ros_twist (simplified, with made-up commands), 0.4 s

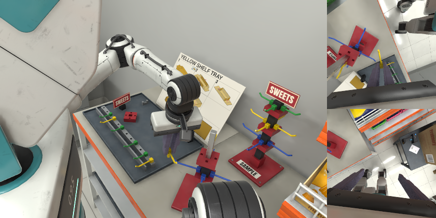R 334 -133 276, 0 0 -100, -17 -98 0, 128. L 368 271 224, -3 25 -97, -99 -13 0, 13. Base. Camera 239 -263 763, 16 80 -58, 99 -17 4

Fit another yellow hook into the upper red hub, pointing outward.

right_twist: {linear: {x: 0.000, y: 0.000, z: 0.000}, angular: {x: 0.00, y: 0.00, z: 0.00}}
right_gripper: {position: 0.128}
left_twist: {linear: {x: 0.159, y: -0.189, z: 0.092}, angular: {x: -0.01, y: 0.00, z: 1.11}}
left_gripper: {position: 0.000}
cmd_vel: {linear: {x: 0.000, y: 0.000}, angular: {z: 0.000}}
